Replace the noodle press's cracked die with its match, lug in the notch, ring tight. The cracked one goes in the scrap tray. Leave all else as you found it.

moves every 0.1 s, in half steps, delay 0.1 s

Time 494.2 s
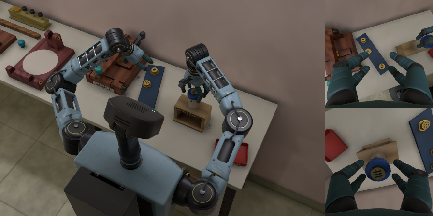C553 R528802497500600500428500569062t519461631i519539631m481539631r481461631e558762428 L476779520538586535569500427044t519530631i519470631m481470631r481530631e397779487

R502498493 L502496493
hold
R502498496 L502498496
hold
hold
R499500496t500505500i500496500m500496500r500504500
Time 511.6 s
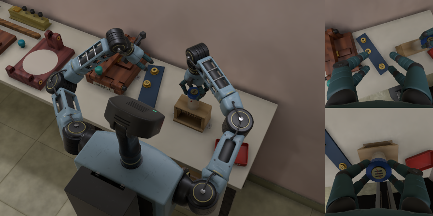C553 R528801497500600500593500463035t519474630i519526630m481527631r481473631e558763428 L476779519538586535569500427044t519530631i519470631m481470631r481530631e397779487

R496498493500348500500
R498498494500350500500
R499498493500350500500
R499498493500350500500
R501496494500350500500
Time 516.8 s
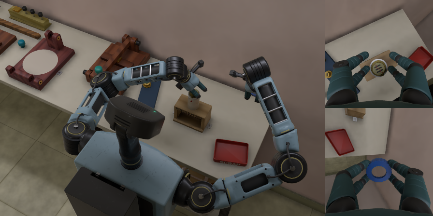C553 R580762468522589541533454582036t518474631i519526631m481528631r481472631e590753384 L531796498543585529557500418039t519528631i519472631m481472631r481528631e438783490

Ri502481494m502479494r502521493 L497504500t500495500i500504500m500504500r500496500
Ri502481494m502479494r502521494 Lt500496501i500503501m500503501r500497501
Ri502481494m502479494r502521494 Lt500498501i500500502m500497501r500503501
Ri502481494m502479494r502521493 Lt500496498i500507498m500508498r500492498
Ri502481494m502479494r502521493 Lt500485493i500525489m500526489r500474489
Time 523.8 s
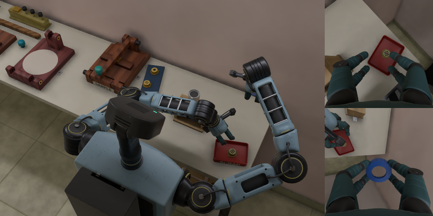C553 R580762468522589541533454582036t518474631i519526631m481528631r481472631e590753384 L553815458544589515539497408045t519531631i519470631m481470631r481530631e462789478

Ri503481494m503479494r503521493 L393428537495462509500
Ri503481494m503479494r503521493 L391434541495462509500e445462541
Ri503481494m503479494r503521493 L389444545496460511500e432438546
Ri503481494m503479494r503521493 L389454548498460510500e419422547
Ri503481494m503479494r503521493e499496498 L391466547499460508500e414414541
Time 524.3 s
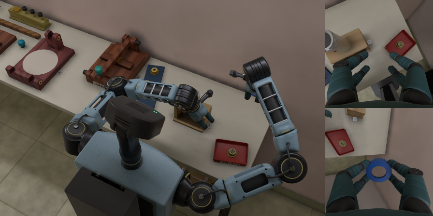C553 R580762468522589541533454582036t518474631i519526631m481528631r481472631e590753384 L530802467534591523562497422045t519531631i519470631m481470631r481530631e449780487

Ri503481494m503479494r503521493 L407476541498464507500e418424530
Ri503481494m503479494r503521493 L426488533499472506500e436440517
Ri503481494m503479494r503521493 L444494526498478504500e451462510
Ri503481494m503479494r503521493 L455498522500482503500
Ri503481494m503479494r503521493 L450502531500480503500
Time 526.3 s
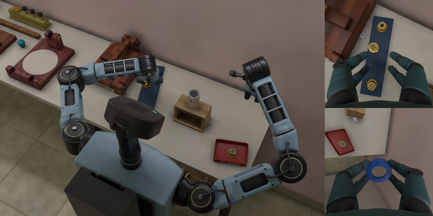C553 R580762468522589541533454582036t518474631i519526631m481528631r481472631e590753384 L479823538498589546600501501045t519531631i519470631m481470631r481530631e407776491

Ri503481494m503479494r503521493 L472532576509480498500
Ri503481494m503479494r503521493 L480522554506486498500
Ri503481494m503479494r503521493 L487512529504492499500
Ri503481494m503479494r503521493
Ri503481494m503479494r503521493 L498500501
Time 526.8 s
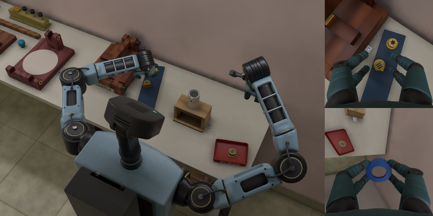C553 R580762468522589541533454582036t518474631i519526631m481528631r481472631e590753384 L475828549494587549599500512045t519531631i519470631m481470631r481530631e408778491

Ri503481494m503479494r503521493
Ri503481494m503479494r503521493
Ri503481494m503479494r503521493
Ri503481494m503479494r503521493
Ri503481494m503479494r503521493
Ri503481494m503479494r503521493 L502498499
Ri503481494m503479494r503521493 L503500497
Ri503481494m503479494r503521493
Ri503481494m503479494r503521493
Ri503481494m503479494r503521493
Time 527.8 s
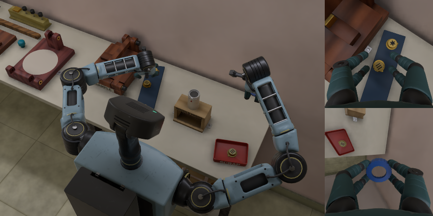C553 R580762468522589541533454582036t518474631i519526631m481528631r481472631e590753384 L476828549494587549599500512045t519531631i519470631m481470631r481530631e409778491

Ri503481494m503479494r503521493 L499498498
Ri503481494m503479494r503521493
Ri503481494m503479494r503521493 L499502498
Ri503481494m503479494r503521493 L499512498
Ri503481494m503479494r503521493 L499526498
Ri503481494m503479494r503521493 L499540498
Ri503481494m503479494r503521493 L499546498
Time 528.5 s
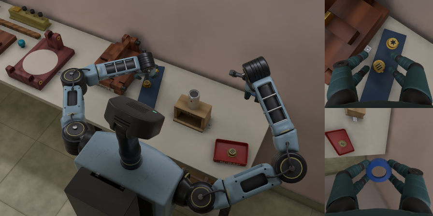C553 R580762468522589541533454582036t518474631i519526631m481528631r481472631e590753384 L476832549494587549599500512045t519531631i519470631m481470631r481530631e409780491

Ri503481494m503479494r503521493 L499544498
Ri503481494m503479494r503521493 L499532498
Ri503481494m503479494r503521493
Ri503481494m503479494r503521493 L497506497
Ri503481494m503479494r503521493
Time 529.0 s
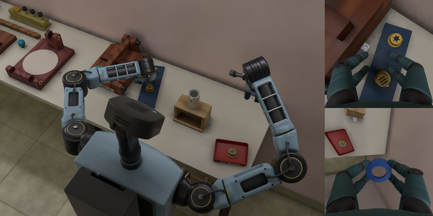C553 R580762468522589541533454582036t518474631i519526631m481528631r481472631e590753384 L476838549494587549599500512045t519531631i519470631m481470631r481530631e409782491

Ri503481494m503479494r503521493
Ri503481494m503479494r503521493
Ri503481494m503479494r503521493
Ri503481494m503479494r503521493 L499490498
Ri503481494m503479494r503521493 L500478497
Ri503481494m503479494r503521493 L502460496500504500500
Ri503481494m503479494r503521493 L505448491500510500500
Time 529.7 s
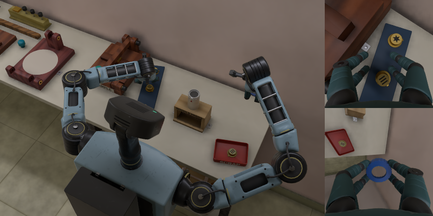C553 R580762468522589541533454582036t518474631i519526631m481528631r481472631e590753384 L476836549494587549599500512045t519531631i519470631m481470631r481530631e409781491

Ri503481494m503479494r503521493 L510450478500524500500
Ri503481494m503479494r503521493 L519462466500538500500
Ri503481494m503479494r503521493 L519478463500542500500
Ri503481494m503479494r503521493 L517486470500534500500
Ri503481494m503479494r503521493 L510494481500522500500
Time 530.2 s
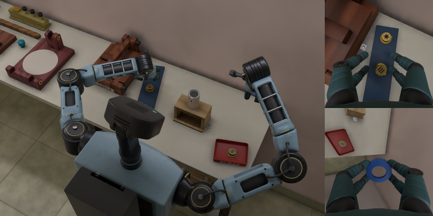C553 R580762468522589541533454582036t518474631i519526631m481528631r481472631e590753384 L479828544504587550600500491045t519531631i519470631m481470631r481530631e404779490

Ri503481494m503479494r503521493
R499500498i503481494m503479494r503521493
Ri503481494m503479494r503521493
Ri503481494m503479494r503521493 L499498498
Ri503481494m503479494r503521493
Ri503481494m503479494r503521493 L499502498
Ri503481494m503479494r503521493 L499512498
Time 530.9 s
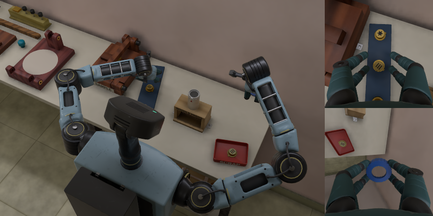C553 R580762468522589541533454582036t518474631i519526631m481528631r481472631e590753384 L480828542508587549599500484045t519531631i519470631m481470631r481530631e403778490

Ri503481494m503479494r503521493 L499528498
Ri503481494m503479494r503521493 L499542498
Ri503481494m503479494r503521493 L499548498
Ri503481494m503479494r503521493 L499542498
Ri503481494m503479494r503521493 L499532498
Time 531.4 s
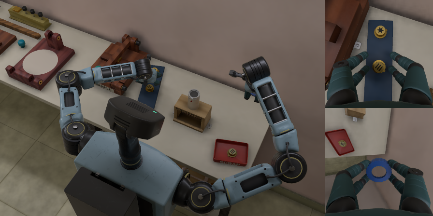C553 R580762468522589541533454582036t518474631i519526631m481528631r481472631e590753384 L480835543508587549599500484045t519531631i519470631m481470631r481530631e404781489

Ri503481494m503479494r503521493 L499518498
Ri503481494m503479494r503521493
Ri503481494m503479494r503521493
Ri503481494m503479494r503521493
Ri503481494m503479494r503521493
Ri503481494m503479494r503521493 Lt500497500i500503500m500504500r500497500
Ri503481494m503479494r503521493 L499502498t500492500i500507500m500507500r500493500
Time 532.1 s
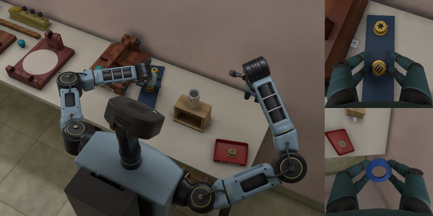C553 R580762468522589541533454582036t518474631i519526631m481528631r481472631e590753384 L480838543508587549599500484044t519530631i519470631m481471631r481530631e404782489

Ri503481494m503479494r503521493 L499504498t500489498i500518496m500517496r500483496
Ri503481494m503479494r503521493 L499504498t500495500i500505500m500505500r500495500
Ri503481494m503479494r503521493 Lt500496501i500504501m500504501r500496501
Ri503481494m503479494r503521493 Lt500499501i500499501m500500501r500500501
Ri503481494m503479494r503521493 Lt500488496i500519493m500519493r500481493
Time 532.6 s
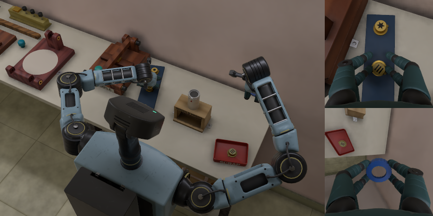C553 R580762468522589541533454582036t518474631i519526631m481528631r481472631e590753384 L480839543508587549599500484025t519521631i519480631m481478631r481522631e404783489

Ri503481494m503479494r503521493 Lt500478490i500534482m500535482r500465482
Ri503481494m503479494r503521493 Lt500480490i500531482m500535481r500465481
Ri503481494m503479494r503521493 Lt500509504i500486506m500501501r500498501
Ri503481494m503479494r503521493
Ri503481494m503479494r503521493
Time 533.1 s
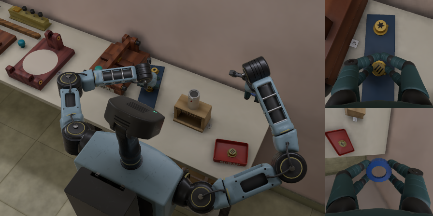C553 R580762468522589541533454582036t518474631i519526631m481528631r481472631e590753384 L480839543508587549599500484009t519515630i519490628m481479632r481522631e404783489

Ri503481494m503479494r503521493 L499500498m500503500r500496500
Ri503481494m503479494r503521493 Lm500504499
Ri503481494m503479494r503521493 L499498498i500499500m500505499r500495499
Ri503481494m503479494r503521493 L499492498r500494499
Ri503481494m503479494r503521493 L499484498m500506499
Ri503481494m503479494r503521493 L499470498m500506498r500493498
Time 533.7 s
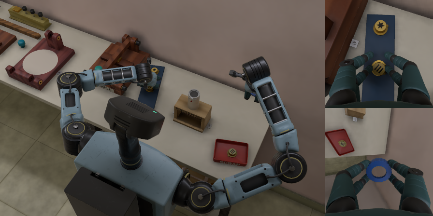C553 R580762468522589540533454582036t518474631i519526631m481528631r481472631e590753384 L480838543508587549599500484022t519519631i519481631m481478632r481521632e404782489

Ri503481494m503479494r503521493 L499458498m500507498
Ri503481494m503479494r503521493 L499456498r500493498
Ri503481494m503479494r503521493 L499464498m500508498r500492498
Ri503481494m503479494r503521493 L500478497m500508497r500492497
Ri503481494m503479494r503521493
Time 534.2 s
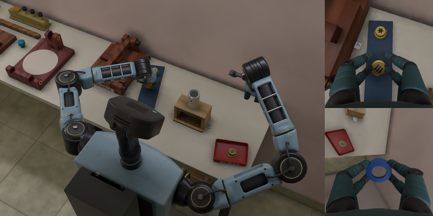C553 R580762468522589541533454582036t518474631i519526631m481528631r481472631e590753384 L480831543508587549599500484022t519519631i519481631m481479632r481521632e403780489

Ri503481494m503479494r503521493 L499494498m500509497r500491497
Ri503481494m503479494r503521493
Ri503481494m503479494r503521493 Lm500510497
Ri503481494m503479494r503521493 Lr500490497
Ri503481494m503479494r503521493 L502496496m500511497
Ri503481494m503479494r503521493 L508488491500504500500
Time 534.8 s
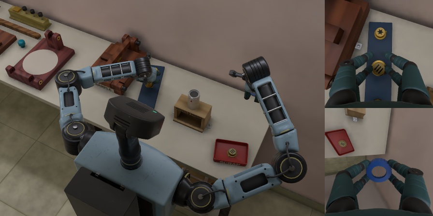C553 R580762468522589541533454582036t518474631i519526631m481528631r481472631e590753384 L480830543508587549599500484022t519519631i519481631m481479632r481521632e404780489

Ri503481494m503479494r503521493 L519474482497512500500r500489496
Ri503481494m503479494r503521493 L533456467494522502500m500512496
Ri503481494m503479494r503521493 L548438455493532504500r500488496
Ri503481494m503479494r503521493 L560422444493540504500
Ri503481494m503479494r503521493 L568414438493546504500m500513496
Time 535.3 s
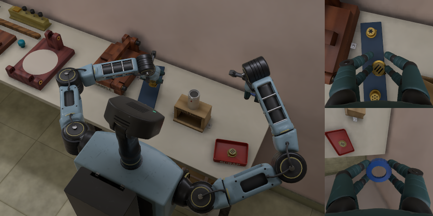C553 R580762468522589540533454582036t518474631i519526631m481528631r481472631e590753384 L488821536514589544595501467022t519519631i519481631m481479631r481521631e406776490

Ri503481494m503479494r503521493 L571410435493548504500r500488496
Ri503481494m503479494r503521493 L571410433494550502500m500514496r500487496
Ri503481494m503479494r503521493 L573412431496550501500
Ri503481494m503479494r503521493 L576416429496552498500
Ri503481494m503479494r503521493 L579424426497556497500m500515495r500486496
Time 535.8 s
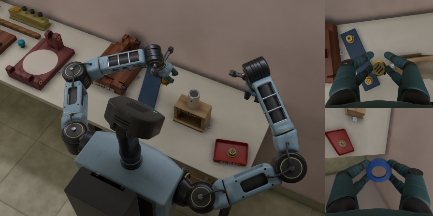C553 R580762468522589540533454582036t518474631i519526631m481528631r481472631e590753384 L504802521527591533576501436022t519519631i519481631m481479632r481521631e415770492

Ri503481494m503479494r503521493 L584432422499558496500
Ri503481494m503479494r503521493 L587442420501560494500
Ri503481494m503479494r503521493 L587454420502560493500r500485495
Ri503481494m503479494r503521493 L584462422505558491500m500516495
Ri503481494m503479494r503521493 L573476431505550491500m500516494
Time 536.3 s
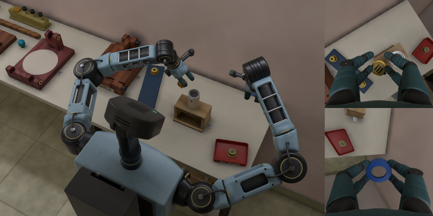C553 R580762468522589541533454582036t518474631i519526631m481528631r481472631e590753384 L523790505541589518542499409022t519519631i519481631m481479632r481521632e428766492

Ri503481494m503479494r503521493 L556494448505538491500r500484495
Ri503481494m503479494r503521493 L537514464502526493500m500517494
Ri503481494m503479494r503521493 L517526480
Ri503481494m503479494r503521493 L505526491500506497500r500483494
Ri503481494m503479494r503521493 L497518497m500517494
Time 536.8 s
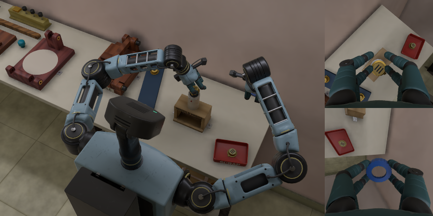C553 R580762468522589541533454582036t518474631i519526631m481528631r481472631e590753384 L532793497548587512524500403022t519519631i519481631m481480631r481521632e432768491

Ri503481494m503479494r503521493 Lr500482494
Ri503481494m503479494r503521493 Lm500518494
Ri503481494m503480494r503521493 Lm500518493r500482493
Ri503481494m503480494r503521493
Ri503481494m503479494r503521493 Lr500481493
Ri503481494m503479494r503521493 Lm500519493
Ri503481494m503479494r503521493 L497498500r500481493
Ri503481494m503479494r503521493 L496498501
Ri503481494m503479494r503521493 Lm500520493r500480493
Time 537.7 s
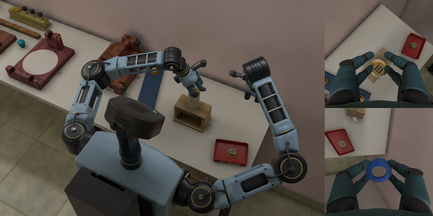C553 R580762468522589541533454582036t518474631i519526631m481528631r481472631e590753384 L532794497548587512524500403022t519519631i519481631m481480631r481520631e432769491

Ri503481494m503479494r503521493 Lr500480492
Ri503481494m503479494r503521493 Lm500520492
Ri503481494m503479494r503521493
Ri503481494m503479494r503521493 Lm500521492r500479492
Ri503481494m503479494r503521493
Ri503481494m503479494r503521493 L496500498
Ri503481494m503479494r503521493 L496502498500498500500
Ri503481494m503480494r503521493 L496506498m500522491r500478491
Ri503481494m503480494r503521493 L496510498
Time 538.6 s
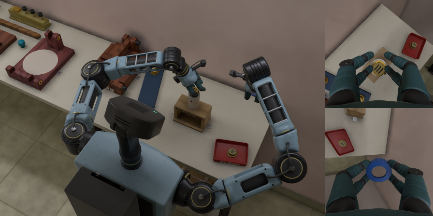C553 R580762468522589541533454582036t518474631i519526631m481528631r481472631e590753384 L531794497548587512524500403022t519519631i519481631m481480631r481520631e431769491

Ri503481494m503479494r503521493 L497512497
Ri503481494m503479494r503521493 L499510498
Ri503481494m503479494r503521493 L499508498m500523491r500477491
Ri503481494m503479494r503521493
Ri503481494m503479494r503521493 L496502498m500523490
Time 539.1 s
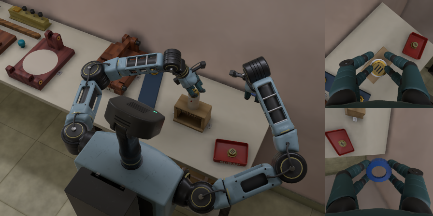C553 R580762468522589541533454582036t518474631i519526631m481528631r481472631e590753384 L531797497548587512524500403022t519519631i519481631m481480631r481520631e431770492

Ri503481494m503479494r503521493
Ri503481494m503479494r503521493 Lm500524490
Ri503481494m503479494r503521493 Lr500476490
Ri503481494m503480494r503521493
Ri503481494m503480494r503521493
R494500499i503481494m503479494r503521493 Lt500510500i500490500m500515492r500485493
R490502503497498500500i503481494m503479494r503521493 Lt500515500i500484500m500507494r500493495
R476508509494492499500i503481494m503479494r503521493 Li500486500m500505495r500496495
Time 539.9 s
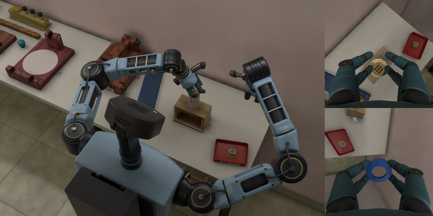C553 R580762468522589540533454583036t518474631i519526631m481528631r481472631e590753384 L531797497548587512524500403037t519527631i519474631m481479630r481520630e431770492

R461516519489486499500i503481494m503479494r503521493 Lm500503497r500498497
R445524528483480498500i503481494m503479494r503521493 Lm500501498r500500498
R430532538480474498500i503481494m503479494r503521493 Lm500499499r500502499
R422536541477472498500i503481494m503480494r503521493 Lm500497500r500504500
R424536540479472500500i503481494m503480494r503521493 Lm500495501r500506501
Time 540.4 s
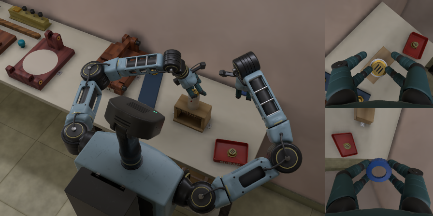C553 R569768474518593532520465591036t518474631i519526631m481528631r481472631e586752394 L531797497548587512524500403052t519534631i519466631m481477628r481523628e431770492

R436530533482476500500i503481494m503479494r503521493 Lm500492503r500509503
R454520523487482500500i503481494m503479494r503521493 Lm500491503r500509503
R471512512493488501500i503481494m503479494r503521493 Lm500493502
Ri503481494m503479494r503521493 Lm500495501
R493502501i503481494m503479494r503521493 Lr500502500
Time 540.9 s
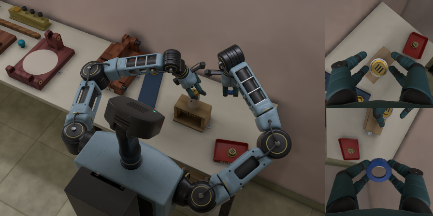C553 R559773479514596525508474596036t518474631i519526631m481528631r481472631e581751402 L531797497548587512524500403052t519534631i519466631m481467631r481533631e431770492

Ri503481494m503479494r503521493
Ri503481494m503480494r503521493
Ri503481494m503480494r503521493
Ri503481494m503479494r503521493
Ri503481494m503479494r503521493
R499498496i503481494m503479494r503521493
Ri503481494m503479494r503521493
R500498497i503481494m503480494r503521493
Ri503481494m503480494r503521493
Ri503481494m503479494r503521493
Ri503481494m503479494r503521493
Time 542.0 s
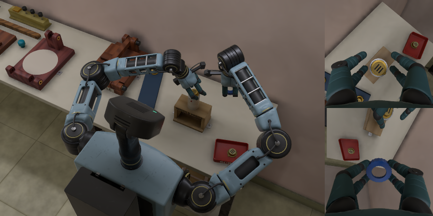C553 R559773479514596525507474596036t518474631i519526631m481528631r481472631e582752402 L531797497548587512524500403052t519534631i519466631m481466631r481534631e431770492

Ri503481494m503479494r503521493
Ri503481494m503480494r503521493 L499498498
Ri503481494m503480494r503521493 L499490498
Ri503481494m503479494r503521493 L499478498
Ri503481494m503479494r503521493 L496460498
Ri503481494m503479494r503521493 L492444499500498500500
R490502501498498501500i503481494m503480494r503521493 L473446505498492501500
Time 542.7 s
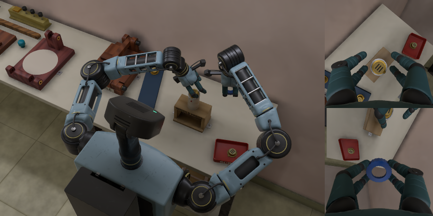C553 R559773479514596525507474596036t518474631i519526631m481528631r481472631e582752402 L531791497548587512525500403052t519534631i519466631m481466631r481534631e432768491

R481506505496496501500i503481494m503480494r503521493 L451456513498486501500
R463516518491492502500i503481494m503479494r503521493 L424472522497478505500
R443526532485488504500i503481494m503479494r503521493 L402478530497470505500
R422538544481482505500i503481494m503479494r503521493 L388482534497466505500
R407544551477478506500i503481494m503480494r503521493 L380484535497464505500e412492495
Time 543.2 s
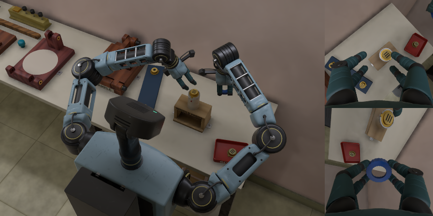C553 R551777484510598518501482598036t518474631i519526631m481528631r481472631e576752410 L515784502544588518541499409052t519534631i519466631m481466631r481534631e420765492

R399548553476474509500t499513496i503479493m503478493r503523492 L379484533497464505500e413490489
R397550555476474509500t499515496i503476492m503475492r503526491 L379482533497464505500
R409554547479474510500t499517494i503473490m503472490r503528489 L380482535499462506500
R427556537484476508500t499518494i503472489m503470489r503530488 L382484533499462506500
R454556523490478506500i503472489m503471489r503529488 L391484531500466503500
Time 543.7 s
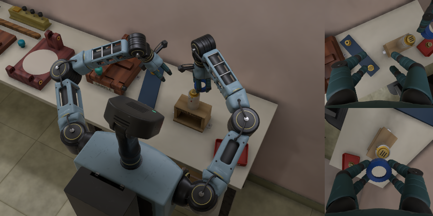C553 R531788495502600502483499599036t518474630i519526631m481528631r481473630e558755426 L489781510535590528564499423052t519534631i519466631m481466631r481534631e401764488

R478554511495482504500i503472489m503470489r503530489 L402484527500470503500
R494546502501484502500t499513496i503478492m503477492r503523492 L424488519500476503500
R499538498501488502500t499511497i503480494m503479494r503521494 L448492512500482503500
R502524496i503480493m503479493r503521493 L473496505
R500512497t500513497i503479493m503477493r503523493 L488496502
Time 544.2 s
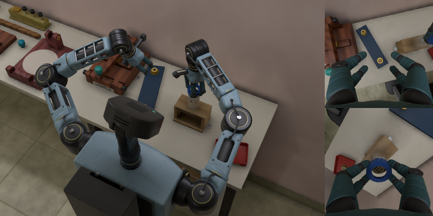C553 R528798496500600500473500596036t518474630i519526631m481528631r481473631e557760428 L474779515529590533575500434052t519534631i519466631m481466631r481534631e391764484

Ri503478492m503476492r503523492
Ri503478492m503476492r503524492
Ri503478492m503477492r503523492
Ri503478493m503477493r503523493
Ri503479493m503477493r503523492
Ri503479493m503478493r503523492
R502498496i503479493m503478494r503523493 L503500495
R503498495i503479493m504478494r503523493
Ri503479493m504478494r503523493
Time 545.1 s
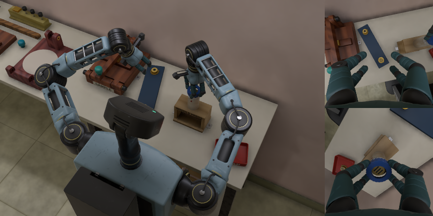C553 R528798497500600500473500596036t519474630i519526630m481528631r481473631e558760428 L473779515529590533576500435052t519534631i519466631m481466631r481534631e391764484

Ri504479493m504478493r503523493 L503498497
Rt499512497i504479493m504478493r504522493
Ri504479493m504478493r504522493
Ri504479493m504478493r504522493
R500500497i504479493m504478493r504523493
Ri504479493m504478493r504523493
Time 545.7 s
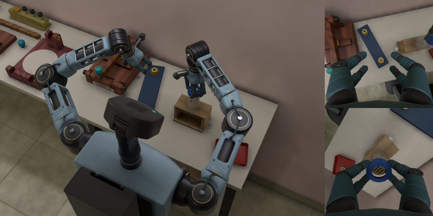C553 R528798496500600500473500596036t519474630i519526630m481528631r481472631e558760428 L474779515529590533576500435052t519534631i519466631m481466631r481534631e391764484

R502502499i504479493m504478493r504523493
R502506499i504479493m504478493r504523493
R500508497i504479493m504478493r504523493
R502510496i504479493m504478493r504523493
R502510496i504479493m504478493r504523493
R502510496i504479493m504478493r504523493
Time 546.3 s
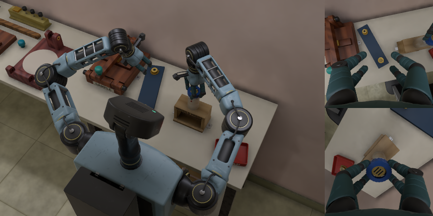C553 R528800496500600500472500596036t518474630i519526630m481528631r481473631e558761428 L474779515529590533576500435052t519534631i519466631m481466631r481534631e391764484

R500512497t499514496i504476492m504475492r504526491
Rt499516495i504473490m504471490r503529489
Rt499519494i503470487m503468487r503532487
Rt499517495i504473490m504472490r503529489
Rt499519494i503470488m503469488r503532487
